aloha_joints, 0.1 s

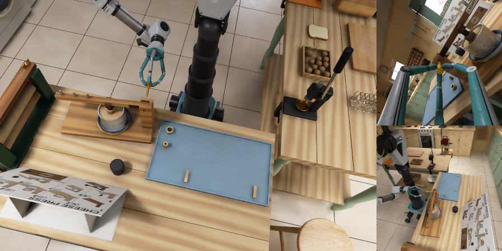R joints 4 62 -95 115 -93 -83 -53, 300 -180 175, 99 17 -3, -3 -1 -100, 15, tips 0 -12 198, 13 8 199, -12 8 199. Torso joints 514. Base. Camera 934 81 1079, -48 -6 -88, -26 96 8
[0.072, 1.082, -1.661, 2.000, -1.628, -1.455, -0.926, 0.09, 0.000, -0.012, 0.198, 0.013, 0.008, 0.199, -0.012, 0.008, 0.199, 0.514, 0.000, 0.000, 0.000]

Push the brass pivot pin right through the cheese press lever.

[0.077, 1.079, -1.655, 2.006, -1.612, -1.445, -0.937, 0.15, 0.000, 0.008, 0.191, -0.023, -0.010, 0.180, 0.024, -0.009, 0.179, 0.514, 0.000, 0.000, 0.000]
